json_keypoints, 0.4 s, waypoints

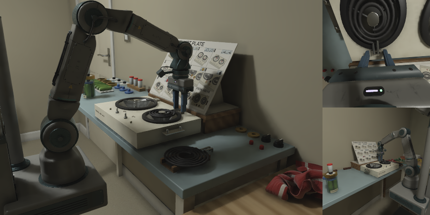R 518 -38 92, 0 -1 -100, -3 100 -1, 40. Base. Camera -83 -899 412, 49 82 -29, 86 -51 0
{"arm": {"points": [518.9, -36.9, 212.0, 519.2, -67.7, 92.2, 517.5, -7.7, 91.8]}, "base": [0.0, 0.0, 0.000]}

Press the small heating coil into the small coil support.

{"arm": {"points": [518.4, -37.7, 222.7, 518.6, -68.5, 102.9, 516.9, -8.5, 102.5]}}
